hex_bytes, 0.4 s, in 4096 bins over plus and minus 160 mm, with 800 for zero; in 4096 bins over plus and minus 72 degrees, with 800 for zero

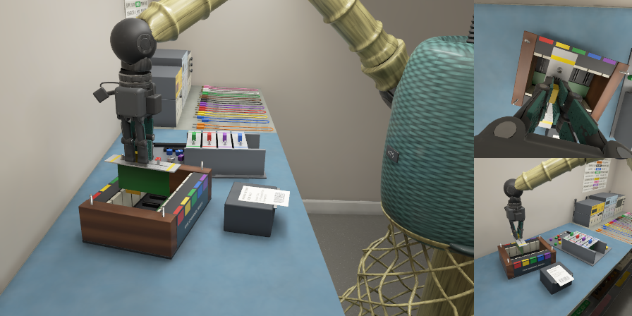R -196 324 797, 0 100 0, 24 0 97, 11. Base. Camera 511, 2 38 93, 100 -4 0

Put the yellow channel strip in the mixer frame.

7F97F287C8007F27FEFF4800800800
